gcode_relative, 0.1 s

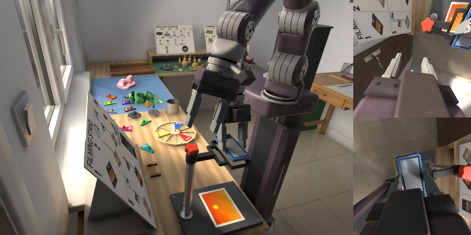R 314 323 286, 4 33 -94, 100 1 4, 58. L 450 385 413, 32 15 -93, -94 13 -30, 56. Base. Camera 657 814 688, -28 -83 -48, -95 30 4

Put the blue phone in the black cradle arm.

T1 G91 G1 X0.1 Y0.2 Z-1.7 A0.0 B0.0 C0.0 S47.7
